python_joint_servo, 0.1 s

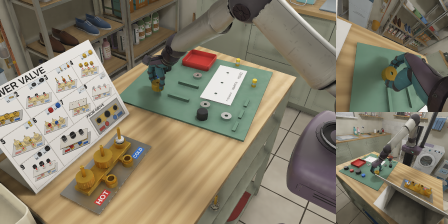R joints -10 56 -23 79 17 14 10, 712 -67 924, 0 0 -100, 92 -38 0, 39, tips 15 19 124, 23 73 125, 5 74 125, -9 41 57, -21 41 52. Torso joints 743. Base. Camera 115 682 1577, 45 -62 -64, -81 -59 0
arm.servo_j([-0.179, 0.974, -0.400, 1.371, 0.290, 0.241, 0.182])
arm.gripper.move(0.039)
arm.move_thumb(0.015, 0.019, 0.124)
arm.move_index(0.023, 0.073, 0.125)
arm.move_middle(0.005, 0.074, 0.125)
arm.move_ring(-0.009, 0.041, 0.057)
arm.move_little(-0.021, 0.041, 0.052)
torso.move(0.743)
base.move(0.000, 0.000, 0.000)

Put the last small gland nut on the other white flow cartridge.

arm.servo_j([-0.055, 0.903, -0.184, 1.423, 0.221, 0.188, -0.029])
arm.gripper.move(0.024)
arm.move_thumb(0.018, 0.055, 0.112)
arm.move_index(0.021, 0.054, 0.120)
arm.move_middle(0.005, 0.055, 0.119)
arm.move_ring(-0.010, 0.041, 0.056)
base.move(0.000, 0.000, -0.001)
